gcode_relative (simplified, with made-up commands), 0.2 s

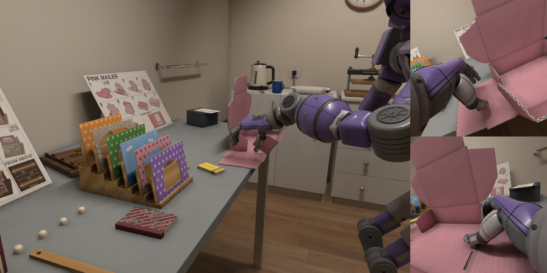R 606 -105 819, 29 77 -57, 93 -7 37, 67, tips 28 11 124, 20 95 125, 4 91 125, -13 87 122. L 575 154 852, 28 -26 -92, -95 6 -30, 57, tips 16 -11 124, 21 -83 125, 4 -83 125, -13 -84 121. Base. Camera 400 1109 1146, 31 -91 -27, -95 -32 0

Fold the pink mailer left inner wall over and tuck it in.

T1 G91 G1 X0.0 Y0.0 Z0.0 A0.0 B0.0 C0.0 S74.5
T2 G91 G1 X-1.5 Y8.3 Z-1.0 A0.6 B-1.3 C0.2 S57.3
